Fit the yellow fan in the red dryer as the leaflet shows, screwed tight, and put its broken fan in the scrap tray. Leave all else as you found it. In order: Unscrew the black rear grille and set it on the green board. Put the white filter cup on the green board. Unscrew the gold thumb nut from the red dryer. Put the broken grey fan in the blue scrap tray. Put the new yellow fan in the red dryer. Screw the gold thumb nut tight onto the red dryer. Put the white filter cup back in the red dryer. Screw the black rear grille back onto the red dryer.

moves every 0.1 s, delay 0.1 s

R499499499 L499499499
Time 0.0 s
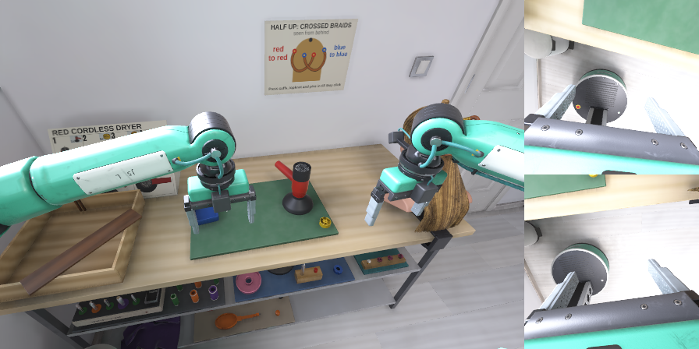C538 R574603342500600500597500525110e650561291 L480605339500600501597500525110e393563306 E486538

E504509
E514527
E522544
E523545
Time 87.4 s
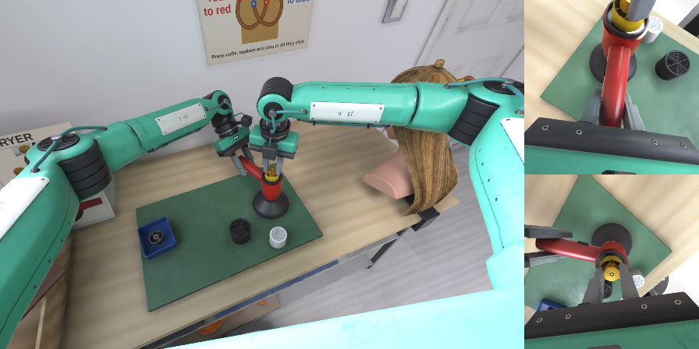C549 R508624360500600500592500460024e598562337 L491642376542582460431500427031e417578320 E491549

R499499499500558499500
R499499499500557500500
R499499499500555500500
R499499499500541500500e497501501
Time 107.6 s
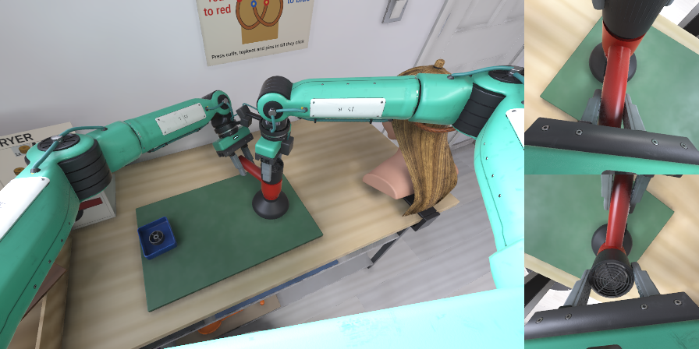C549 R508624360500600500543500590060e597557337 L491642376542582460431500427031e418578320 E491549

R500501499500525499500
R499501499500547499500e498501501
R499501499500557499500
R499501499500559499500
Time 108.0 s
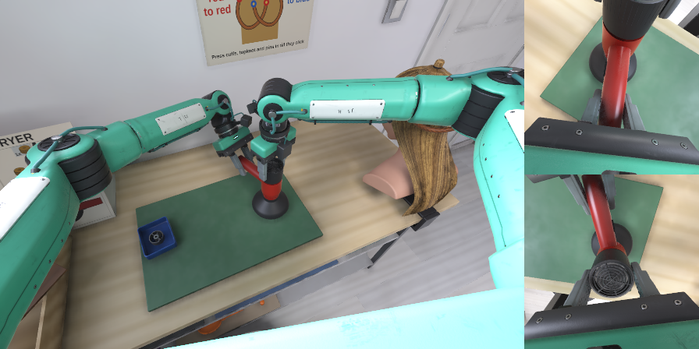C549 R508624360500600500579500562060e597558338 L491642376542582460431500427031e418578321 E491549

R500501499500560500500e497501501
R500501499500559500500
R500501499499560499500
R500501499499559499500
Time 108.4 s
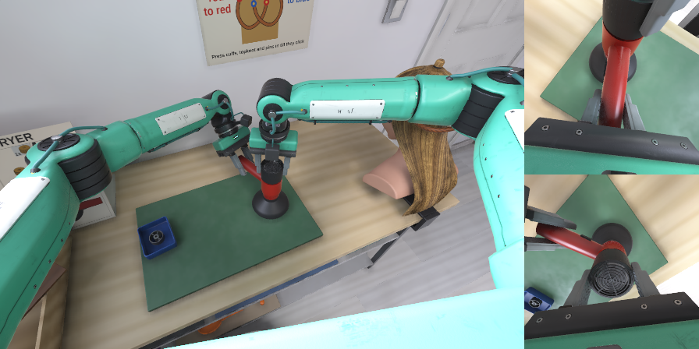C549 R508624360500600501598500478060e597557338 L491642376542582460431500427031e418578321 E491549

R500501499500559499500 L500499498
R500501499500560499500e498500501
R500501499499560499500
R500501499499560499500
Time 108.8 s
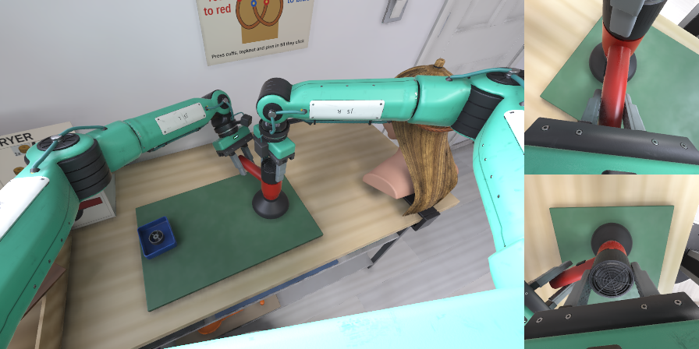C549 R508624360500600501545501411060e597558338 L491642376542582460431500427031e418578321 E491549

R500501499499560500500
R500501499499559500500
R500501499499560500500
R500501499499560500500e497501501
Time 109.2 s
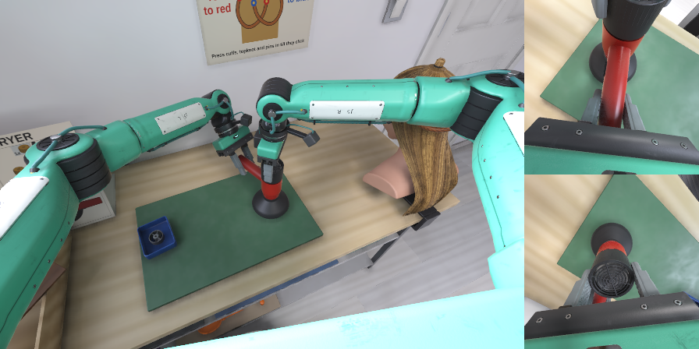C549 R508624360500600501460501409060e597559338 L491641376542582460431500427031e417578321 E491549

R500501499499560500500
R500501499499559500500
R500501499499560500500
R500501499499560500500
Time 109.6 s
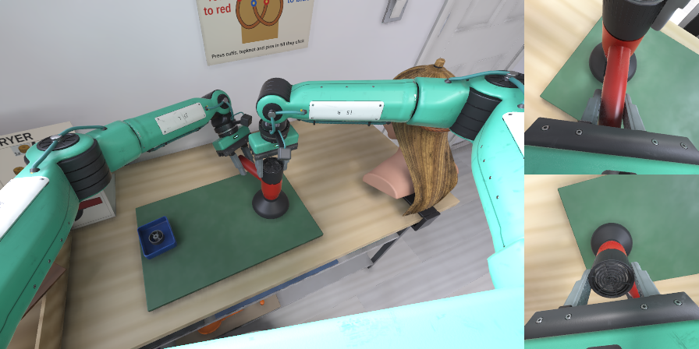C549 R508624360500600501403500474060e597559338 L491642376542582460431500427031e417578321 E491549

R500501498499559500500
R500501498499559500500e500502500
R500501498499560500500
R500501498500560500500
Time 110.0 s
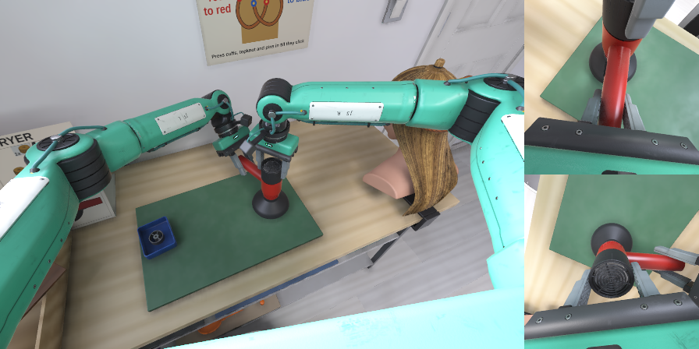C549 R508625360500600500419500558060e597560337 L491642376542582460431500427031e417578321 E491549

R500501498500560500500
R499501499499552500510
R499501499499510500500
R499501498500466500500e498497501
